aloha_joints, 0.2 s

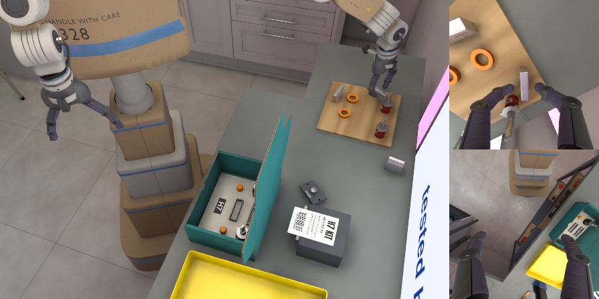R joints 119 0 -95 92 -84 28 92, 343 -51 338, 0 0 -100, 0 100 0, 126, tips 0 -74 146, 0 74 147. L joints 42 79 -111 33 -25 39 14, 125 800 48, 4 10 -99, -47 88 7, 35, tips 0 26 146, 0 -25 146. Torso joints 612. Base. Camera 950 209 985, -60 4 -80, 17 98 -7
[0.741, 1.379, -1.942, 0.575, -0.433, 0.682, 0.242, 0.28, 0.000, 0.026, 0.146, 0.000, -0.025, 0.146, 2.069, 0.007, -1.661, 1.609, -1.463, 0.489, 1.606, 1.00, 0.000, -0.074, 0.146, 0.000, 0.074, 0.147, 0.612, 0.000, 0.000, 0.000]

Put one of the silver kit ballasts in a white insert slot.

[0.776, 1.364, -2.110, 0.586, -0.269, 0.700, 0.397, 0.28, 0.000, 0.027, 0.146, 0.000, -0.025, 0.146, 2.071, 0.007, -1.660, 1.609, -1.464, 0.491, 1.606, 1.00, 0.000, -0.074, 0.146, 0.000, 0.074, 0.147, 0.612, 0.000, 0.000, 0.000]
